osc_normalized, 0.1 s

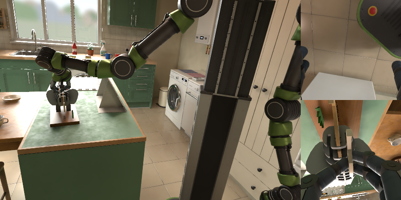R 61 -862 1078, -34 -44 -83, 69 -72 10, 0, tips 0 -9 145, 12 8 145, -12 7 146. L 145 266 628, 8 5 -100, -82 -56 -10, 126, tips 0 75 145, 12 -74 147, -12 -74 147. Base. Camera 914 -192 1427, -92 -18 -34, -23 97 9

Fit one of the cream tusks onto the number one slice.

[0.003, 0.000, -0.023, 0.000, 0.000, 0.000, 1.00, 0.000, 0.000, 0.000, 0.000, 0.000, 0.000, 0.000, 0.000, 0.000, 0.000, 0.000, 0.000, 0.000, 0.000, 0.000, -1.00, 0.000, 0.000, 0.000, 0.000, 0.000, 0.000, 0.000, 0.000, 0.000, 0.000, 0.000, 0.000]
